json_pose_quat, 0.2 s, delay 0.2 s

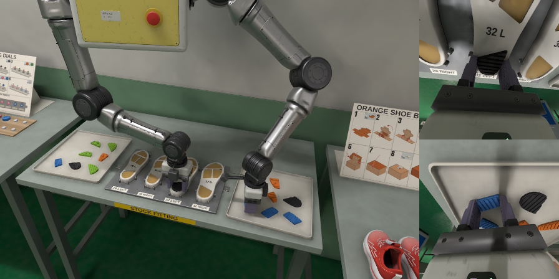R -172 -379 20, -1 1 -100, 99 -11 -1, 40. L -109 -121 42, 1 0 -100, -26 -97 0, 44. Base. Camera -895 -211 767, 83 -2 -55, 1 -100 5
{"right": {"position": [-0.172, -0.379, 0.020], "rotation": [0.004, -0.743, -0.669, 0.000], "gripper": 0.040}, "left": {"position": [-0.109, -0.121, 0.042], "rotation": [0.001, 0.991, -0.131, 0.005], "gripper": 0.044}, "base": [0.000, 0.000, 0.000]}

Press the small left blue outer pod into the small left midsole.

{"right": {"position": [-0.171, -0.380, 0.020], "gripper": 0.029}, "left": {"position": [-0.109, -0.120, 0.042], "rotation": [0.000, 0.991, -0.135, 0.000], "gripper": 0.060}}
